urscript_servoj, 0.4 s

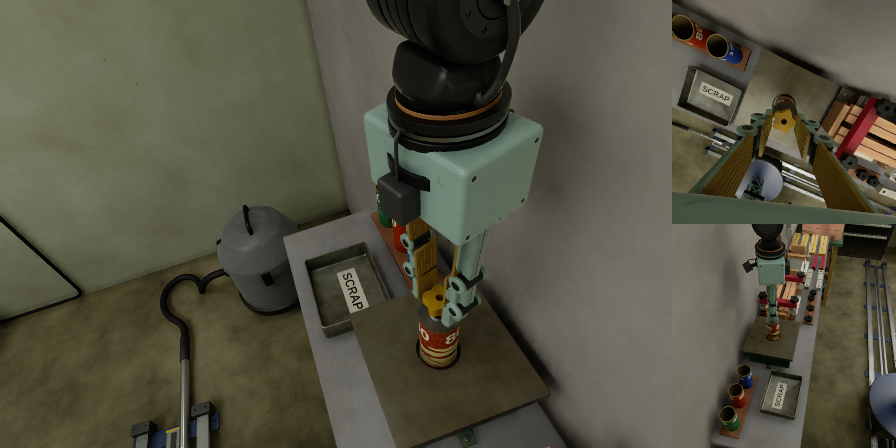R joints -10 41 89 0 50 171, 866 144 252, 0 0 -100, 32 -95 0, 38. Torso joints 146. Base. Camera 743 -105 659, 6 71 -70, 95 -24 -17
servoj([-0.1699, 0.7125, 1.5526, 0.0011, 0.8793, 2.9876])
rq_move(199)
set_torso([0.146])
set_base([0.000, 0.000, 0.0000])

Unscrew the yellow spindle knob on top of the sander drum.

servoj([-0.1687, 0.7126, 1.5522, 0.0011, 0.8797, 2.8296])
rq_move(209)
set_base([0.000, 0.000, -0.0002])
